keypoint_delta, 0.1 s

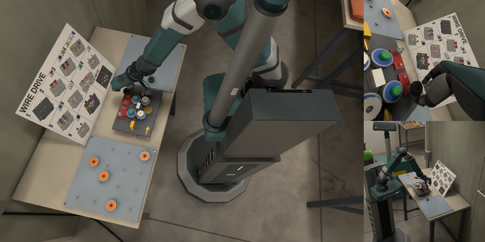R -213 870 521, -5 96 28, -98 0 -20, 21, tips 14 20 124, 15 69 125, 7 44 74. Base. Camera 1827, 4 92 39, 100 -5 0

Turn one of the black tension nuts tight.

R507500483484500497507500500t501503500i500502501m500500500 B500500500
